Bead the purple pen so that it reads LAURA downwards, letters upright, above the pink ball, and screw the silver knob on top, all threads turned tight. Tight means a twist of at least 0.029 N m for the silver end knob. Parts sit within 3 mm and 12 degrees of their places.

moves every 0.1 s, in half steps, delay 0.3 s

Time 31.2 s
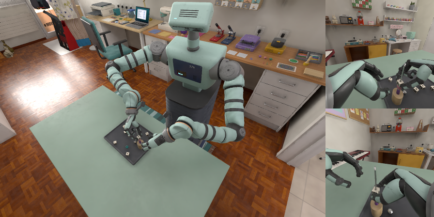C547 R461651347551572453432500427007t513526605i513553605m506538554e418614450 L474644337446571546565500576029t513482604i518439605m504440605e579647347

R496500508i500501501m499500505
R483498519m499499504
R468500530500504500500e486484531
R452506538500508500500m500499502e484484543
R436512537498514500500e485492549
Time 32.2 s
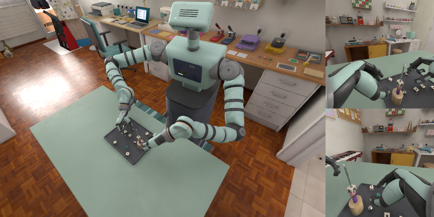C547 R446653356545571446424500435015t513520605i513559606m505536562e414613462 L474644337446571546565500576029t513482604i518439605m504440605e579647347

R445522515498524500500e499506510
R461516510500518500500
R476510507500512500500
hold
R500502502
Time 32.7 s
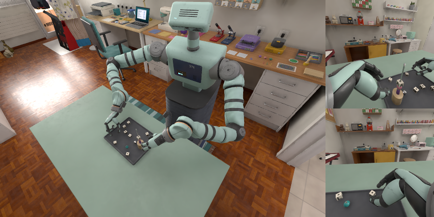C547 R425660361530570435409500458015t513520605i513559606m505536562e413618469 L474644337446571546565500576029t513482604i518439605m504440605e579647347

hold
hold
R504506496
R506512492
R507520484
R511524479
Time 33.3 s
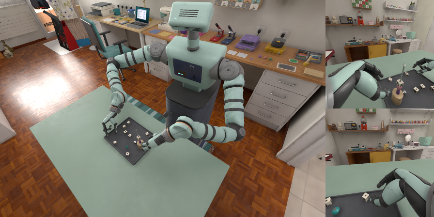C547 R421662362526570434407500463015t513520605i513559606m505536562e413618470 L474644337446571546565500576029t513482604i518439605m504440605e579647347

R511526477
R511524479
R511520483
R509516486t500503500i500496500
R504510492t500509500i500494500
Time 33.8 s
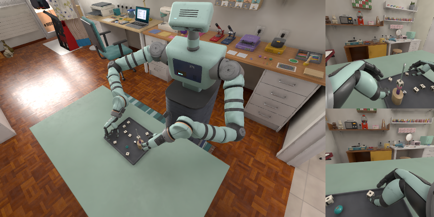C547 R423667357527570434407500463015t513520605i513559606m505536562e415623465 L474644337446571546565500576029t513482604i518439605m504440605e579647347

R502506498t500511500i500494500
Rt500505500i500493500
Rt500503500
Rt500505498i501492498
Rt500509497i501491497m500500497
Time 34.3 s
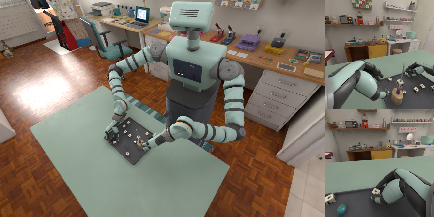C547 R425670353526570434407500463007t513526605i513555606m505536562e417626462 L474644337446571546565500576029t513482604i518439605m504440605e579647347

Rt500507497i501494497
hold
R502500502m500500497
R500492504
R500478506
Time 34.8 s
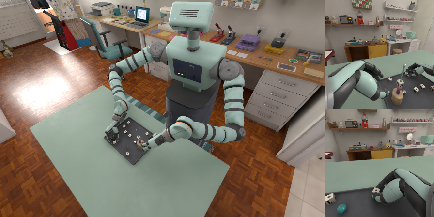C547 R425671353526570434407500463003t513528604i513551606m505536560e417626461 L474644337446571546565500576029t513482604i518439605m504440605e579647347

R501458510500498502500m500500497e490464505
R505442514500496500500e486452509
R517436511500490500500e488452507
R536436504500484500500t501507498i501493498m500501499e492454502
R556434495500476500500t501509498i501491498m500501499
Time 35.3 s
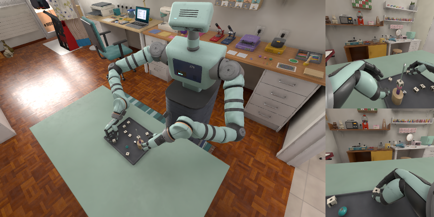C547 R425665354526570434407500463003t513528604i513552605m505536557e415623463 L474644337446571546565500576029t513482604i518439605m504440605e579647347

R571432490500468500500t501507498i501493498m500501499
R577432488500466500500
R577432488500466500500t501508497i501491497m500500499
R573436490500470500500t501510497i501490497
R565444491500472500500t501511496i502488496
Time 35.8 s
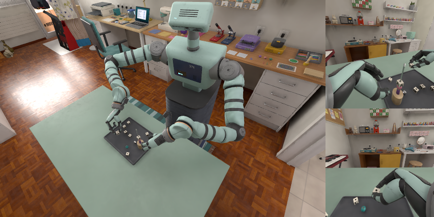C547 R436647354538570440416499446003t513529604i513552605m505537554e413611463 L474644337446571546565500576029t513482604i518439605m504440605e579647347

R548458492500478498500t501510497i502490497
R532472496500486498500t501511497i502488497
R516486499t501509497i501490497
R506496500500498500500t501506499i501493498
R502502502
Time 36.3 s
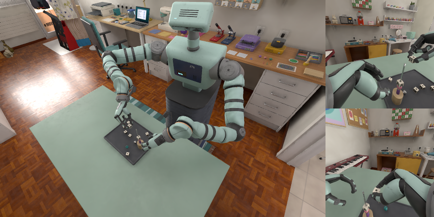C547 R455631352552570452433500426003t513529604i513552605m505537553e414601457 L474644337446571546565500576029t513482604i518439605m504440605e579647347

hold
Rm500500501
hold
hold
R508500496500498500500
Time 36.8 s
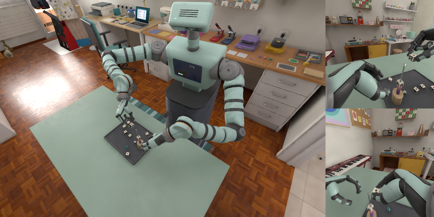C547 R457629351554570454435500424004t513528604i513551605m505537553e415600456 L474644337446571546565500576029t513482604i518439605m504440605e579647347

R514500491500496500500
R521502485500494500500
R523502483500494500500e509494474
R519504489e507492480
R510506497
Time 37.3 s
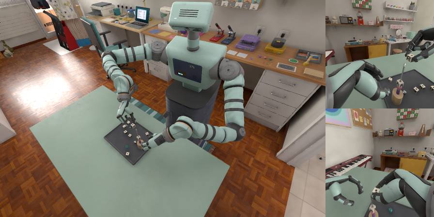C547 R458629350555570454436500423004t513528605i514552606m505537554e415600455 L474644337446571546565500576029t513482604i518439605m504440605e579647347

R504508502
R502508502500498500500
R502512502
R502518502
R502524502
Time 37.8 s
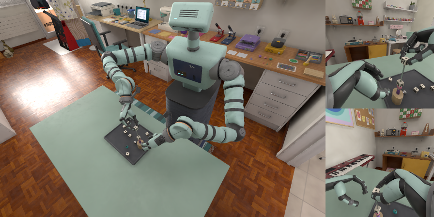C547 R462630347556570456438500421004t513528605i514552606m505537554e416600451 L474644337446571546565500576029t513482604i518439605m504440605e579647347

R500532502
R500544502
R500552502
R502548502
R502536502
